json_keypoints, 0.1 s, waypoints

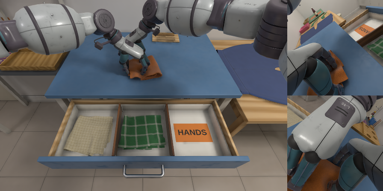R 859 54 143, 1 -6 -100, -2 100 -6, 55, tips 21 20 153, 30 96 154, 5 96 154. L 768 45 144, 0 -1 -100, 0 100 -1, 54, tips 21 -22 153, 30 -97 154, 6 -96 154. Base. Head 0 50. Camera 229 0 599, 64 0 -77, 0 -100 0
{"right": {"points": [858.2, 60.8, 262.6, 859.6, 16.4, 145.0, 858.3, 91.6, 140.7], "thumb": [20.9, 20.3, 152.9], "index": [30.0, 96.4, 154.4], "middle": [5.5, 95.6, 154.0]}, "left": {"points": [767.8, 46.2, 264.3, 768.4, 82.5, 144.0, 768.3, 8.2, 144.6], "thumb": [21.5, -21.6, 152.9], "index": [29.7, -96.5, 154.2], "middle": [5.6, -96.1, 153.9]}, "base": [0.0, 0.0, 0.000], "head": [-0.001, 0.874]}

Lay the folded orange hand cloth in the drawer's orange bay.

{"right": {"points": [858.6, 62.6, 260.6, 859.6, 17.4, 143.0, 858.3, 94.6, 138.7], "thumb": [21.0, 15.8, 152.5], "index": [30.0, 93.5, 154.3], "middle": [5.5, 93.6, 154.0]}, "left": {"points": [768.5, 46.0, 262.3, 768.4, 85.6, 142.7, 768.3, 9.0, 141.9], "thumb": [21.6, -22.1, 153.2], "index": [30.5, -99.2, 154.5], "middle": [5.6, -99.4, 154.7]}, "base": [-0.3, 0.1, 0.000], "head": [-0.001, 0.873]}
